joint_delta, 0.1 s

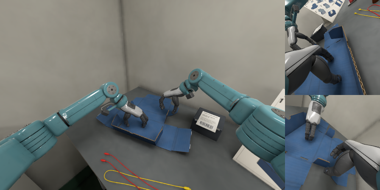R joints 101 4 -76 25 104 -67 -41, 709 -58 865, -9 5 -99, 53 85 0, 47, tips 15 16 124, 21 78 125, 4 78 125. L joints 82 25 -58 69 90 -75 -50, 620 103 817, 2 -1 -100, -12 99 -1, 61, tips 13 -10 123, 19 -86 125, 4 -85 125. Torso joints 169. Base. Head 8 31. Camera 217 11 1244, 85 12 -52, 13 -99 0

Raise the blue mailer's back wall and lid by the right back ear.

R481484507469495513471501t500500500i500500500 L482498494487498507481501t503501501i502502500m500500500 T499 B500500500
